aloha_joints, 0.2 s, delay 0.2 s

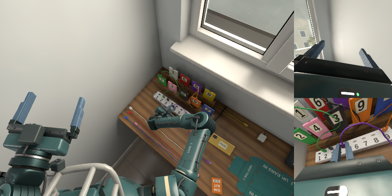R joints 84 37 -125 102 28 -89 -35, 519 -308 108, 57 -60 -56, -79 -60 -15, 15. L joints 148 17 -63 98 -110 100 -122, 322 -1 803, 97 -20 -11, 22 95 21, 110. Torso joints 489. Base. Camera 120 -249 1142, 43 8 -90, -13 -98 -15
[2.577, 0.294, -1.100, 1.707, -1.916, 1.739, -2.126, 1.00, 1.473, 0.645, -2.186, 1.774, 0.493, -1.546, -0.609, 0.13, 0.489, 0.000, 0.000, 0.000]

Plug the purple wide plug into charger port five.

[2.576, 0.295, -1.100, 1.708, -1.916, 1.739, -2.125, 1.00, 1.384, 0.625, -2.167, 1.625, 0.425, -1.514, -0.776, 0.00, 0.489, 0.000, 0.000, 0.000]
